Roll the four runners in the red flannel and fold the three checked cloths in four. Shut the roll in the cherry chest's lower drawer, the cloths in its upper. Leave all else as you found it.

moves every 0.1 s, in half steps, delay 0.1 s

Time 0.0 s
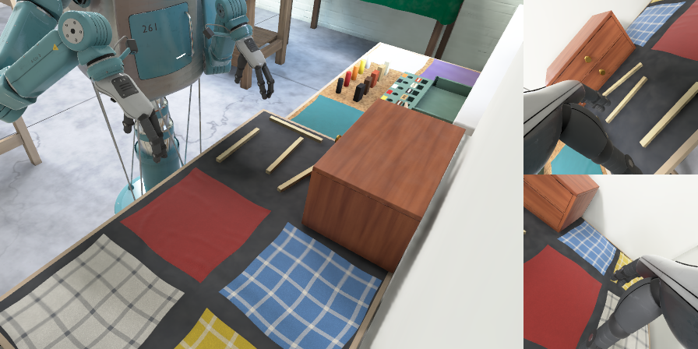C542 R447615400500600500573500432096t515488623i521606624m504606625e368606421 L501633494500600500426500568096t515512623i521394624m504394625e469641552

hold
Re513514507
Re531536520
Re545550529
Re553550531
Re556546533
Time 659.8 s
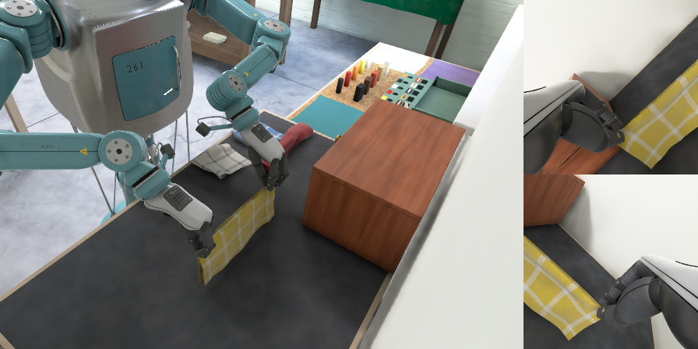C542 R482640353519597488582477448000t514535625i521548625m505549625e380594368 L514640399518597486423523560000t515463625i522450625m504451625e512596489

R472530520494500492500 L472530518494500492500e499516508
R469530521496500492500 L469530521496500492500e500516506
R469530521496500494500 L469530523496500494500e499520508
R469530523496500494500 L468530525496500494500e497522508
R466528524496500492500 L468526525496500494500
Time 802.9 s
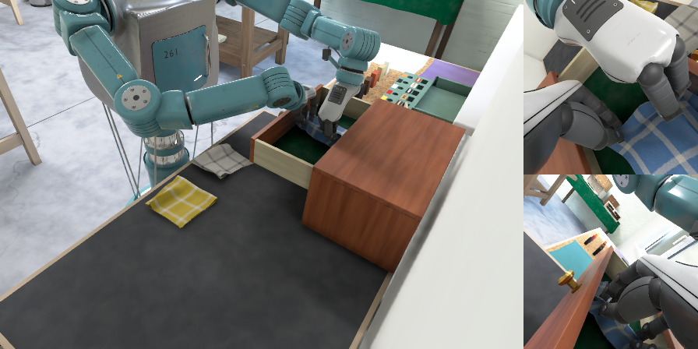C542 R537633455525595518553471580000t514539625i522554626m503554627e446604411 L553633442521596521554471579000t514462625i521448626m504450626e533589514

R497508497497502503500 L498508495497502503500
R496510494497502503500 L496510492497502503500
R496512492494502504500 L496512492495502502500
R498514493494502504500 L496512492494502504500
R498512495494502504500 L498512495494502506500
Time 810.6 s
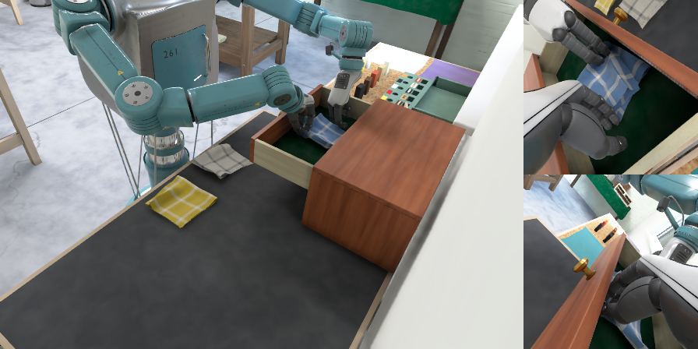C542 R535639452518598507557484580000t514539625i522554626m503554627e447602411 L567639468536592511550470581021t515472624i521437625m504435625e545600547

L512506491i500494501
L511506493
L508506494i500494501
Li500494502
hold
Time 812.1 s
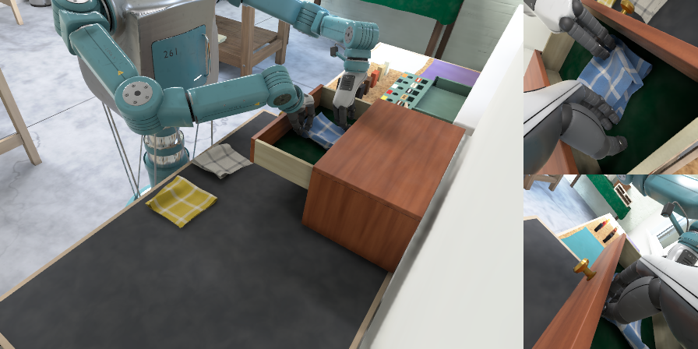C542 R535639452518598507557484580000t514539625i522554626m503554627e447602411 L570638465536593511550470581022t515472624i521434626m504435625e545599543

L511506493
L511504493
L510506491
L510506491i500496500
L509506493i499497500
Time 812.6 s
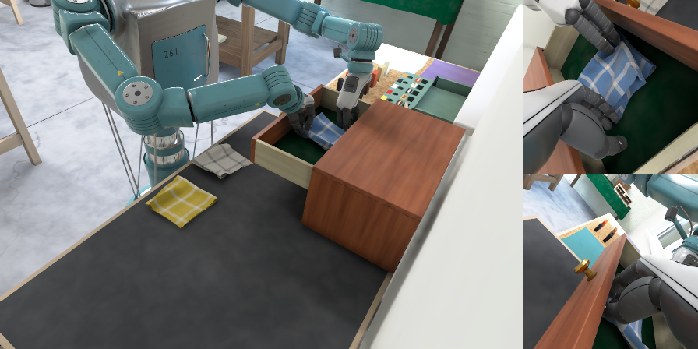C542 R535639452518598507557484580000t514539625i522554626m503554627e447602411 L572638463536593511551470581023t515472624i522433626m504435625e544598540

L509506493
L512504491i499498501
L512504491i500499501
hold
Li500499500
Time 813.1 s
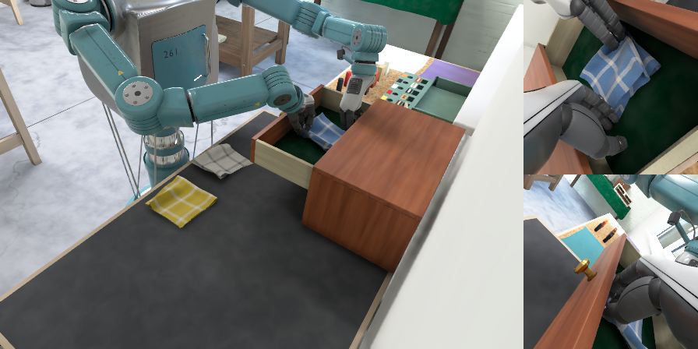C542 R535639452518598507557484580000t514539625i522554626m503554627e447602411 L573638461536593511551470581023t515472624i521433626m504435625e544597537

Li500499500
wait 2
R501500498t502509497i498495498m501497498 Li500499500
Rt502497499i499505500m501506499 Li500500501
R500498500t502489500i499511500m500512499 Li500501500
Rt501487500i500511500m500512499
Ri500508500
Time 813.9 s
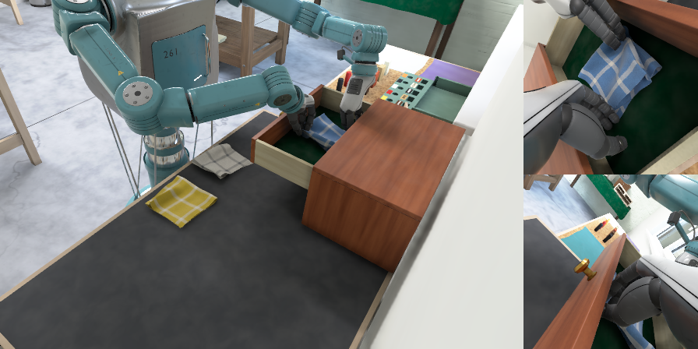C542 R535639452518598507557484580008t515536624i521559626m504559625e447602411 L574638461536592511550470581022t515472624i521434626m504435625e544597537

Rt500496500i500503500m500503500
hold
hold
Rt500501500
Li500498500
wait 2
R500492500 L499494502
R500482500 L499484504i500499501
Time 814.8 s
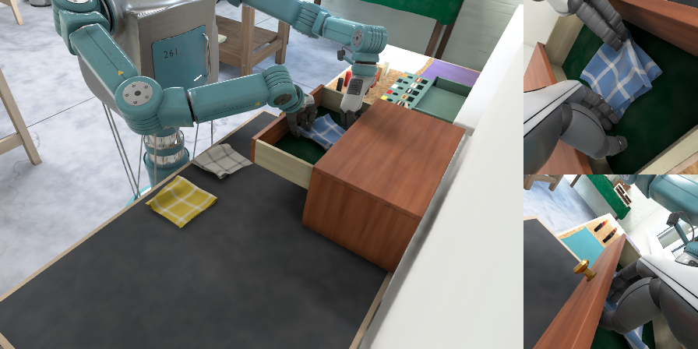C542 R535638452518598507557484580024t515527624i521567626m504567625e447602411 L574639461537592511550470581022t515472624i521435625m504435625e544597537

R501468498497500501500 L496468505499500502500
R501458498 L495456509501500504500i500501500
R497452497497500503500 L489450513500500511500
R495450496494500504500 L486448514499502515500
R495452496492500506500 L486452514500502517500
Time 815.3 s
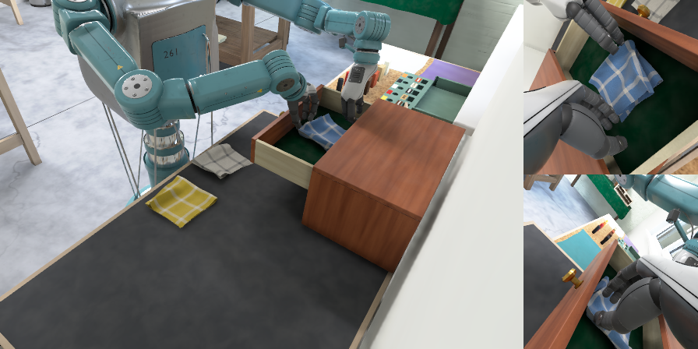C542 R535630451516599505558486581024t515527624i521567626m504567625e448597410 L572630463533594512551472581022t515472624i521434625m504435625e545594538

R495454496492500506500 L486454514500502517500
R498466495 L488466511500502513500
R499478497497500503500 L493478508499500508500
R498490499 L497490503501500504500
R500494500
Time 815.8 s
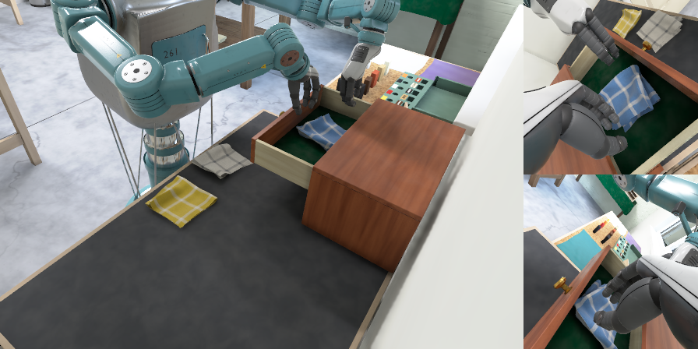C542 R534620450513599499558493581024t515527624i521567626m504567625e450590410 L569620466522597511556479580022t515472624i521434625m504435625e546590539

hold
L500500500
R502502501
R504506499 L501504498499500497500
R510512497 L502510494498500493500
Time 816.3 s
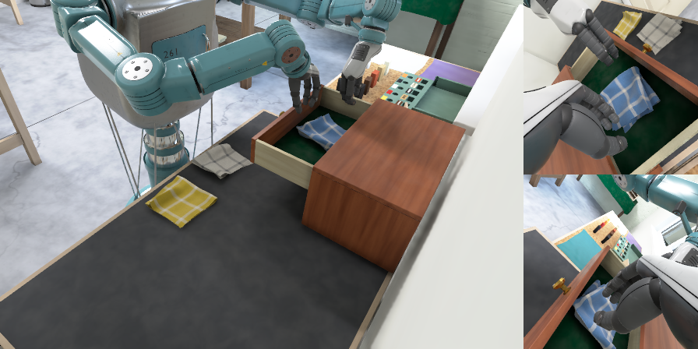C542 R534619450512599499558494581024t515527624i521567626m504567625e450589410 L569619466521597511556479580022t515472624i521434625m504435625e546589539

R519520494499500502500 L505518493498498489500
R526526492499500504500 L508524490495498483500
R531530492499502504500 L508528490496498482500
R531532492499502504500 L506530489494498481500
R531532492499500504500 L507530487494498481500
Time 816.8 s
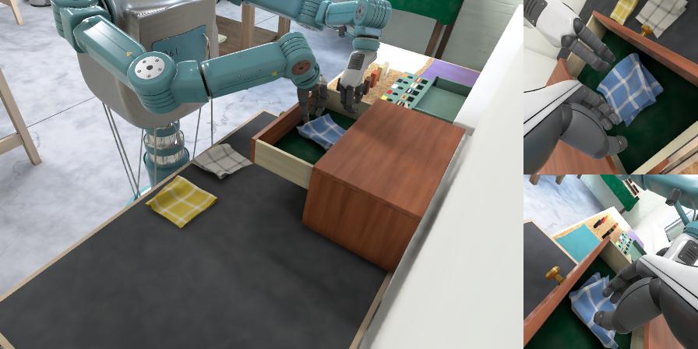C542 R540625448510600499559496581024t515527624i521567626m504567625e454591415 L570625464533594508552474582022t515472624i521434625m504435625e546593541

R531530492497500503500 L507530487493500483500
R528532493 L508530490495500485500
R524534493497500501500 L507534492496498486500
R518538496499500502500 L505536493
R513538498 L501538496499500496500
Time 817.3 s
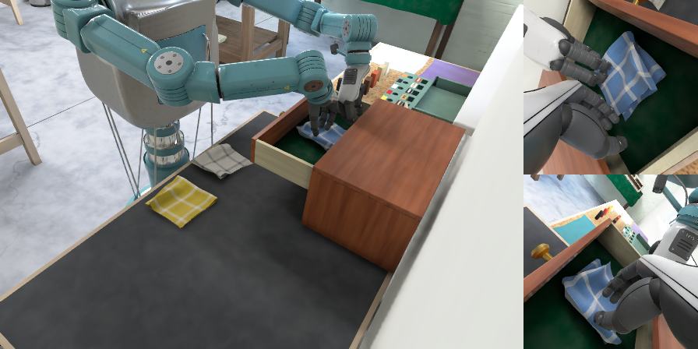C542 R547634446507600497559498581024t515527624i521567626m504567625e461591423 L573633461547588505547471584022t515472624i521435625m504435625e545598543

R507530498 L503530499
R503518499 L503520499
R503508499
L500504500
Rm500499500
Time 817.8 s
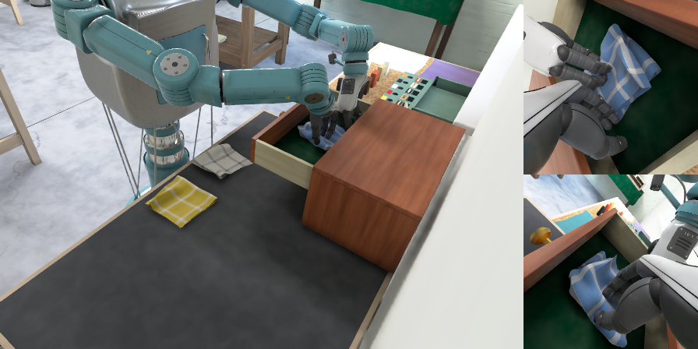C542 R548640446507600497559498581024t515528624i521567626m504567625e463594427 L573639460547588504547471584022t515472624i521436625m504435625e544601543

L500502500500500500500
hold
Li501498501
L500504500
Rm500501501
hold
Rm500501500 Li500497501
hold
Li500496501
Ri500500499 L501506498
L503504492
Rm500501500 L504504489i501495501
L504504489
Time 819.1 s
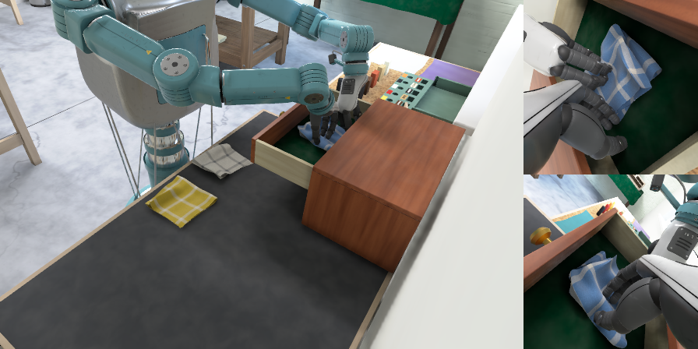C542 R548640446507600497559498581024t515527624i521566625m504566625e463594427 L573639460547588504547471584021t515472624i521436625m504435625e544601543

Ri500500501 L503504491
L504504489i500494501
L504504489i500493501
L503504491
L502504494
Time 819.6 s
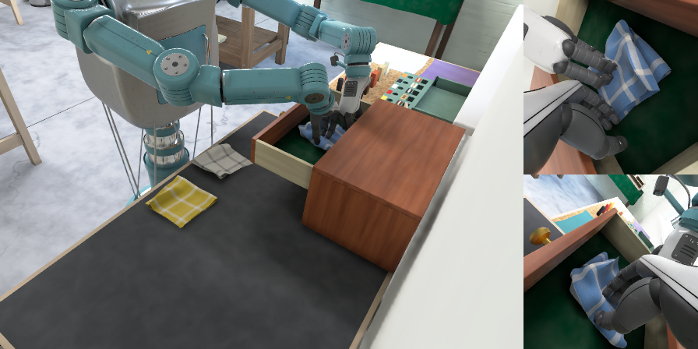C542 R548640446507600497559498581024t515527624i521566626m504567625e463594427 L574639457547588504547471584021t515472624i521436625m504435625e544600540

Li500494501
Rm500499500
Li500494501
R500500500
R500492500 L499494502
R499482497 L497484503
R498474499 L494476504
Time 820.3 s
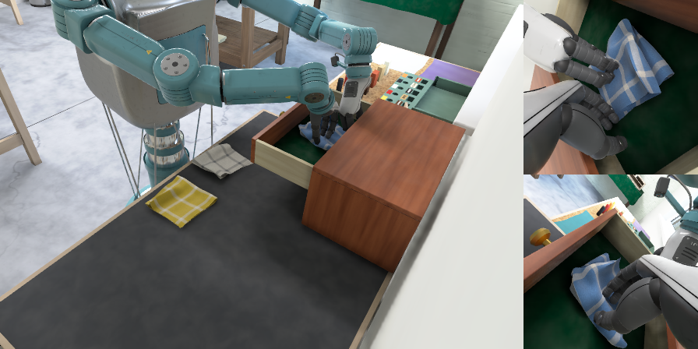C542 R548639446507600497559499581024t515527624i521566626m504566625e463593427 L574638457547588504547471584023t515472624i521432625m504435625e543600539

R498474499e497482490 L494474504i500503500
R498474499 L494474504i500505500
R498478499m500501500 L494476504i500505499
R498486499 L497486503
L497496501i500502499
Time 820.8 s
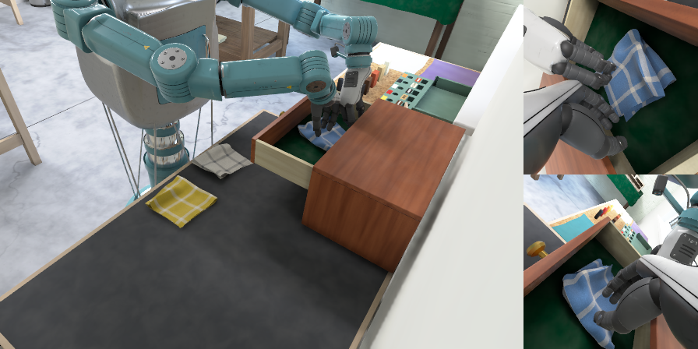C542 R548633446507600497559498581024t515527624i521566626m504566625e462590425 L573632458547588504546471584022t515472624i521434626m504435625e545598540

hold
hold
R494488500t500497500i500502500m500503500 L496490501501502504500t500503500i500496500m500497500
R484472498498502499500t500493500i500507500m500508500 L491476501500504511500t500508500i500490501m500492500
R468452493m500508500 L487458502500504517500i500489501
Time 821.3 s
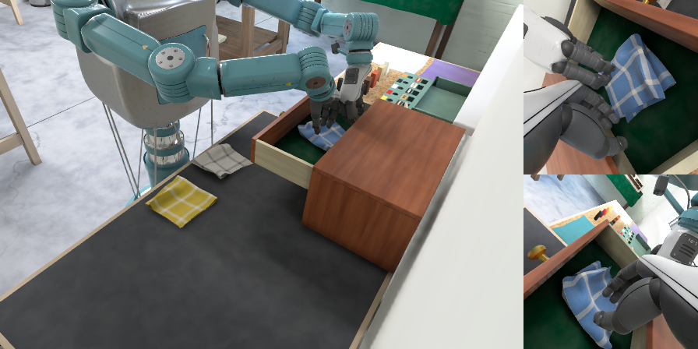C542 R547630446507600497559499581027t515526624i521568626m504568625e462589424 L572630458545589504548472583025t515473624i521434625m504433625e545597540

R456440493498500499500m500504500 L482446502500504523500i500495500
R446436490496500499500 L475442500501504526500
R438444489m500499500 L466446494501504526500
R431462486498500499500 L449458482498502523500
R422480481e436498446 L432474472498502518500
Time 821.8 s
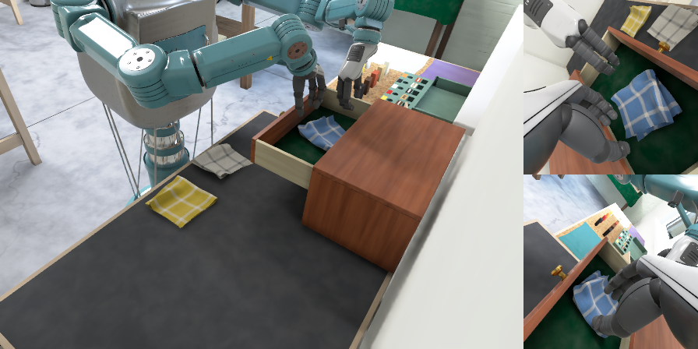C542 R533615443509599494559500580038t515521624i521573626m504574625e452585411 L565616457525597503556483581038t515480624i521427625m504427625e545590535

R416494479e429502447 L419482465497502514500
R414498478 L416486462495502513500
R412502479 L414486461495500513500
R412502479 L416488462495500513500
R414502478 L416488462496502511500
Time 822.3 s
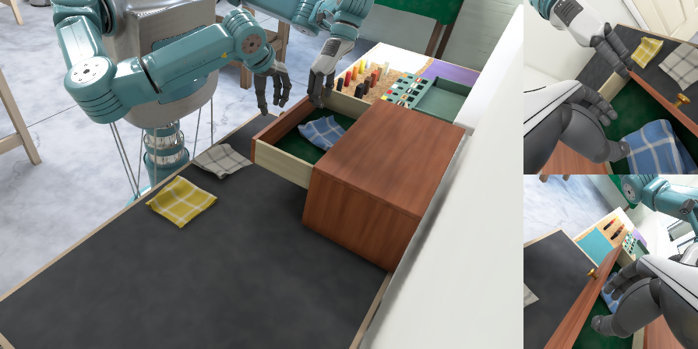C542 R511614438509599493560500580038t515521624i521573626m504573625e433587398 L542612448512599500558493581038t515480624i521427625m504427625e542592529

R416504479 L416492462496502511500e485504471
R423514479 L418504462497500509500
R431524480 L418518461498500506500
R437532480 L421532459
R441538481 L423538460
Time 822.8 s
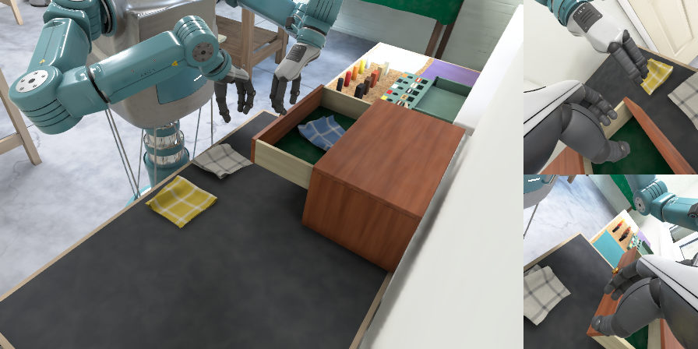C542 R490617433509599493559500580038t515521624i521573626m504573625e412589392 L520613437505600497559499581038t515480624i521427625m504427625e537594521

R443540482 L423540460499500502500
R443538480 L423542460
R443538480 L423542460
R443538480 L424540458e464510464
R443540482 L421540459e472494467
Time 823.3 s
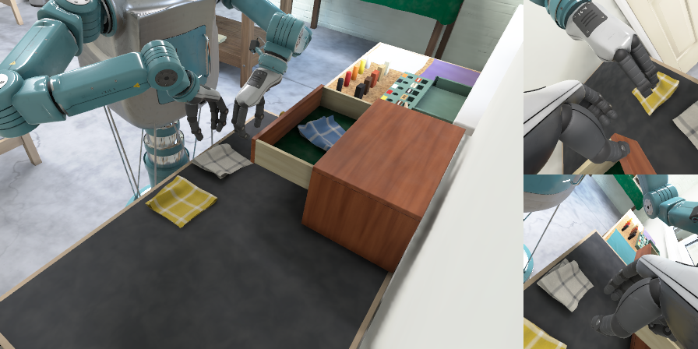C542 R475628428509599493559500580038t515521624i521573626m504573625e393592391 L499624427504600498559500581038t515480624i521427625m504427625e528600512

R443540482 L423540460e475478468
R445542481 L427544461e475472468
R451544483 L432550463e473472467
R460554486 L443564469e474480472
R468562489 L456574474e470496477
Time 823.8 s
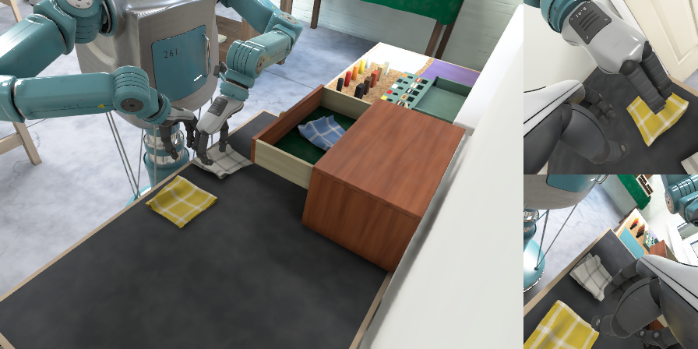C542 R461639423509599493559500580038t515521624i521573626m504573625e376590395 L480636417504600498559499581038t515480624i521427625m504427625e520595503

R474568489 L466580477e464520481
R480566491 L469578480
R485552495 L477562486
R491532497 L486540491
R494516498 L492520497
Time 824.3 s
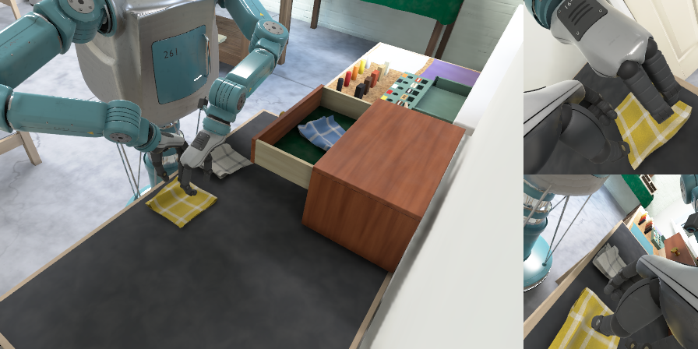C542 R455655421508599494559500580038t515521624i521573626m504573625e370591397 L471655411504600497559500581038t515480624i521427625m504427625e511600498

hold
hold
hold
R502504501 L500504500
R502508501 L500510500
R502516501 L500518500
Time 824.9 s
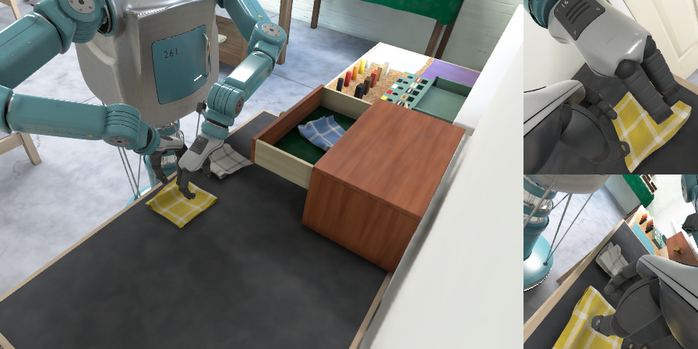C542 R455656420509599493559500581038t515521624i521573626m504573625e370592397 L471657411504600497559500581038t515480624i521427625m504427625e510601497

R502524501 L500524500
R501528503 L500528500
R499528502 L500528500
R500528500 L500528500
R502526501 L502526501
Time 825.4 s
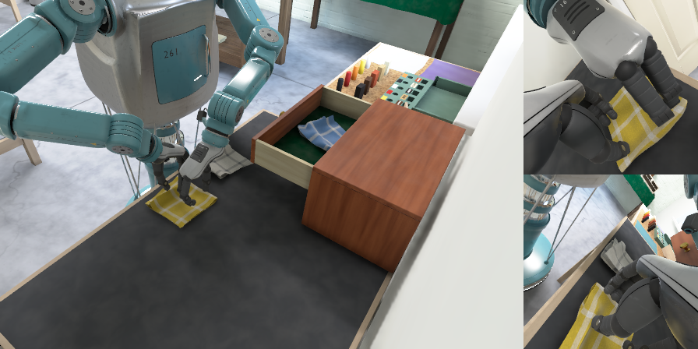C542 R455662421508599493559500581038t515521624i521573626m504573625e371594397 L471663411504600497559500581038t515480624i521427625m504427625e508605498

R502520501 L502522501
R502512501 L502514501
R500506500 L500506500
hold
hold
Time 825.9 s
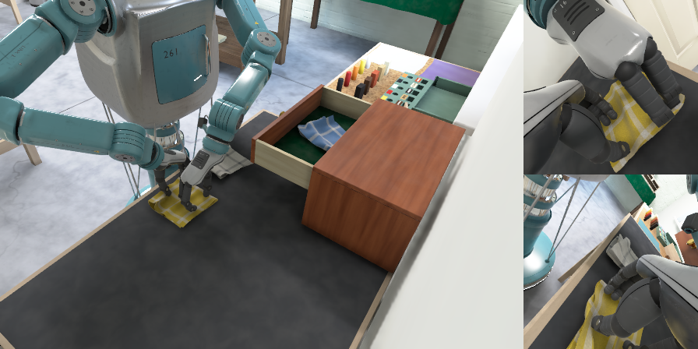C542 R455667421508599493559500581038t515521624i521573626m504573625e372596398 L471667411504600497559500581038t515480624i521427625m504427625e506607498

Lt501500500
hold
R500504500 L500506500
R500506500 L500508500
R501508498 Lt501499500i500500501
hold
R500506500
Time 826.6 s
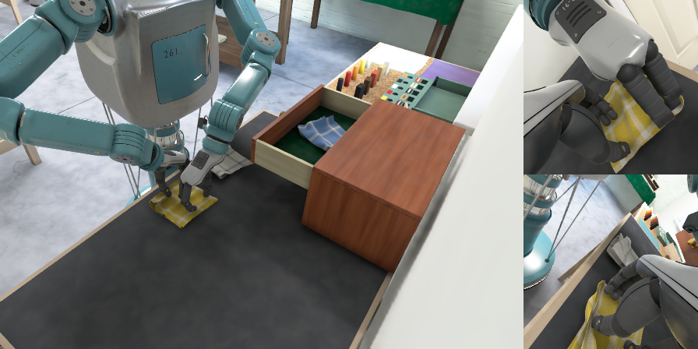C542 R455668421509599493559500580037t515521624i521573626m504573625e372597398 L471668411504600497559500581038t515480624i521427626m504427625e506607498

hold
Lm499499500
hold
Rt500499500i501500500 Li500499500
hold
Rt500503500i500497500m500497500 Lt501496500i500504499m501502500
Rt500505500i500495500m500495500 Lt500495500i500506500m501504500
Ri500495500m500495500 Lt500495500m500504500
Rt500505500i500495500m500495500 Lt500495500i500505500m500504500
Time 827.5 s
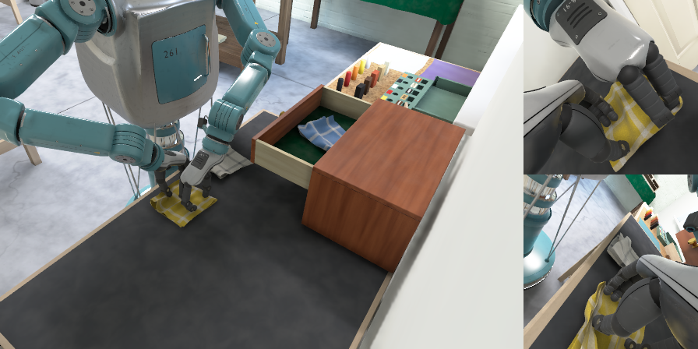C542 R455668421509599493559500580032t515523624i521570626m504570625e372597398 L471668411504600497559500581033t515478624i521430626m504429625e506607498

Rt500505500i500495500m500495500 Lt500495500i500507500m500504501
Rt500505500i500494500m500495500 Lt500495500m500504501
Rt500505500i500494500m500495500 Lt500495500i500507500m500505500
Rt500505500i500494500m500495500 Lt500495500i500508500m500506500
Rt500505500i500494500m500495500 Lt500494500i500508499m500506500
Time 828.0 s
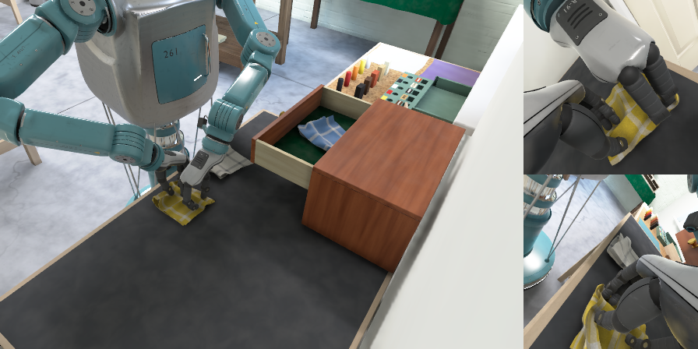C542 R455668421509599493559500580019t515529625i521563626m504562625e372597398 L471667411504600497559500581021t515473625i521438626m504436625e506607498

Rt500505500i500493500m500495500 Lt500494500i500509499m500505500
Rt501506500i500493500m500495500 Lt500494500i500508499m500506500
Rt501506500i500493500m500494500 Lt500493499i500507499m500506499
Rt501507500i500492499m500494500 Lt500497499i500507499m500506500
Rt500508499i500497499m500493499 Li500502499m500506500
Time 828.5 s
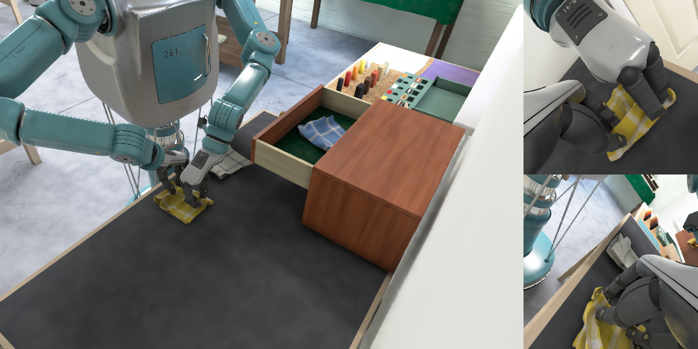C542 R456667421509599493559500580008t515533626i521556627m504556627e372597398 L471667411504600497559500581009t515469625i521446626m504445626e506607498

Rt500504499m500492499 Li500502499m500506500
Rt501510498i500492498m500496498 Li500501499m500507499
Rt501515496i500488497m500495497 Lt501493498i500506498m500502498
Rt502520494i499486495m501494496 Lt501487497i499509497m501503498
Rt502521493i498486495m501492496 Lt502482495i499511496m501504497
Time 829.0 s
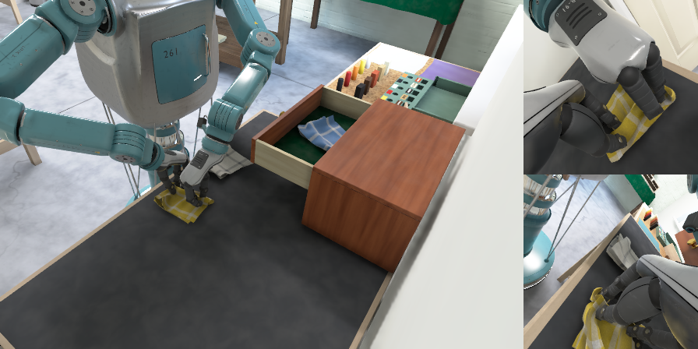C542 R456667421509599493559500580005t514534626i522552626m504554627e372597398 L470667411504600497559500581005t515470625i521450625m504449625e506607498

hold
hold
R498508499 Lt501482495
L502508501
hold
Li498511496m500505498
hold
R500508500 L500508500
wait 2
L501508498
hold
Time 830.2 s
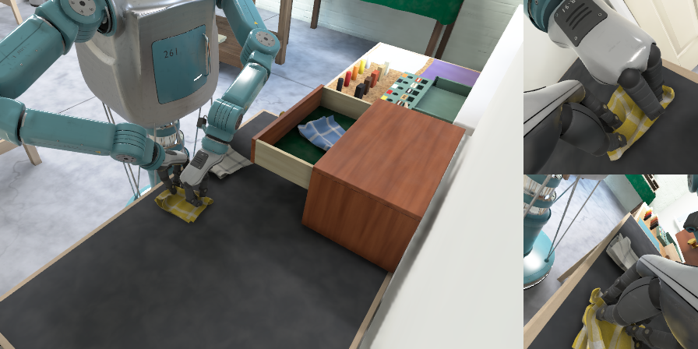C542 R456667421509599493559500580004t514534626i520551626m505554626e373597397 L470667411504600497559500581003t515469625i523451625m504450625e506607498

R499506502
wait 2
L500508500
R499508502
L501508498
hold
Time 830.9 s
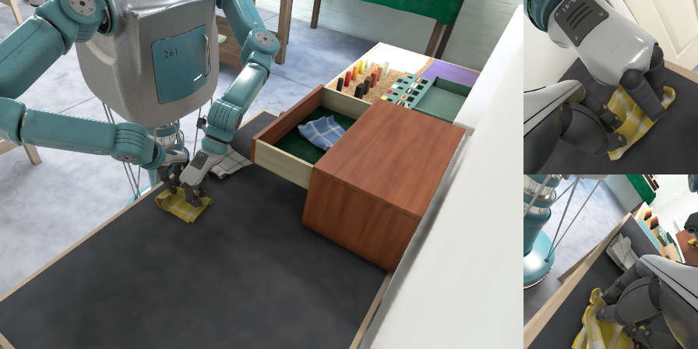C542 R456667421509599493559500580004t514534626i520551626m505554626e373597397 L470667411504600497559500581003t515469625i523451625m504450625e505607497

hold
L500508500
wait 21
R499504502 L500506500
R499500502 L501502498
R499494502 L501494498
R500486500 L500486500
R500480500 L500482500t501482495
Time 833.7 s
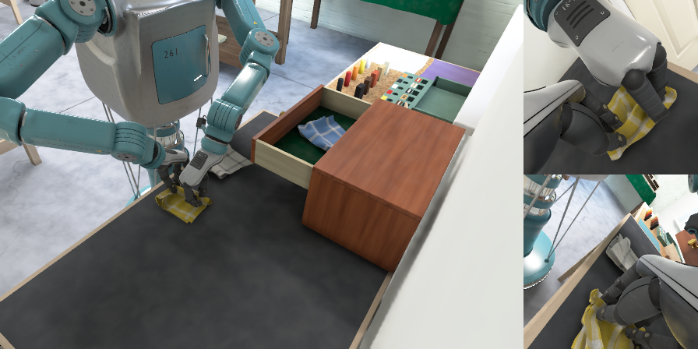C542 R456667422508599493559500580003t514534626i520551626m505554626e373597397 L470667410504600497559500581003t515468625i523451625m504450625e505606497

R498480499 L500480500
R498480499502500501500 L500480500
R498480499 L501480498
R500480500 L501478498
R500480500 L498478499
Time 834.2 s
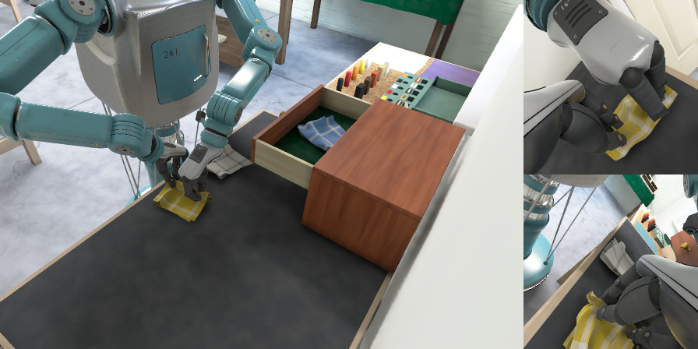C542 R456661421508599494559500580003t514534626i520551626m505554626e371595397 L470662410504600497559500581003t515468625i523451625m504450625e507604497

R500480500 L500480500
R500482500 L500482500500502500500
R500486500 L500486500
R498490499 L501490498
hold
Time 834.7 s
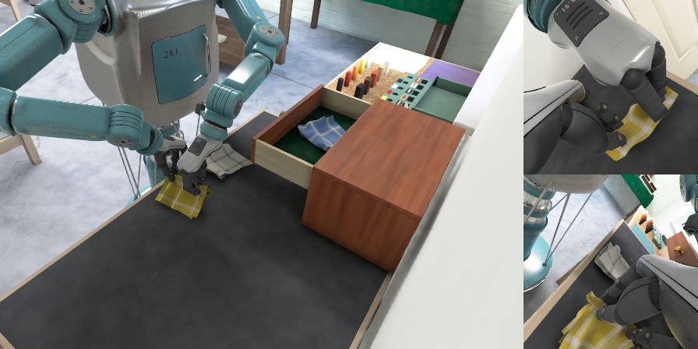C542 R456656421508599494559500580003t514534626i520551626m505554626e371593397 L470656410504600497560500580003t515468625i523451625m504450625e508602497

hold
hold
hold
R502490501 L502490501
R502476501 L503476499
R504458499 L503458497
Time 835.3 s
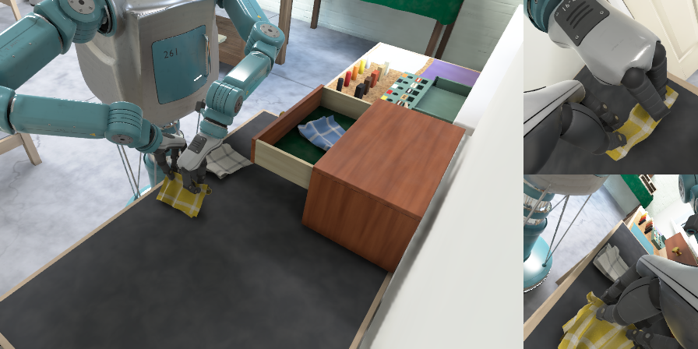C542 R456654421508599494559500580003t514534626i520551626m505554626e371592397 L470654410504600497560500580003t515468625i523451625m504450625e508601497

R505444498 L503444497
R507434498 L506434496e513452494
R511432500 L508432496e515442495
R516434502 L515434499e515448499
R523436502502498501500 L521436501e516452502
